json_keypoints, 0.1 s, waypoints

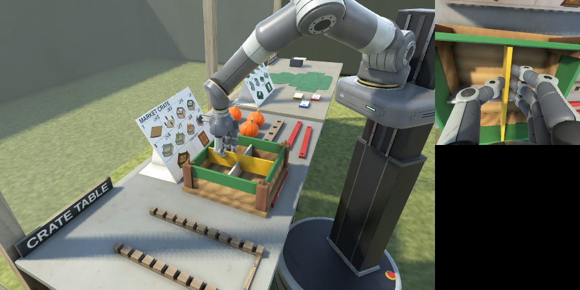R 540 -196 116, -10 -8 -99, -67 -73 13, 2, tips 0 -15 175, 30 10 178, 0 10 178, -30 9 178. Base. Camera 832 663 677, -25 -83 -51, -95 30 -2
{"arm": {"points": [551.2, -186.6, 234.7, 546.8, -188.3, 114.3, 532.2, -204.2, 117.0], "thumb": [0.0, -15.3, 175.2], "index": [30.3, 10.4, 177.5], "middle": [0.0, 9.7, 177.6], "ring": [-30.3, 9.0, 177.7]}, "base": [0.0, 0.0, 0.000]}

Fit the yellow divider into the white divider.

{"arm": {"points": [551.3, -186.5, 234.4, 546.8, -189.3, 114.1, 533.2, -203.8, 116.6], "thumb": [0.0, 11.2, 161.1], "index": [30.3, -2.0, 171.9], "middle": [0.0, -3.1, 171.9], "ring": [-30.3, -6.3, 170.7]}, "base": [0.1, 0.0, 0.000]}
